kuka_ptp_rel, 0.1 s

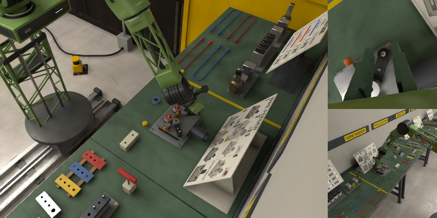R joints 4 65 81 -120 -39 58, 1054 59 94, 22 53 -82, 92 -38 0, 27. Torso joints 870. Base. Camera 1310 -700 1040, -32 55 -77, 86 51 1

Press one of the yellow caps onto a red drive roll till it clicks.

PTP_REL {A1 -0.78, A2 -1.44, A3 3.00, A4 2.89, A5 1.99, A6 -1.59}
GRIP(33.1)
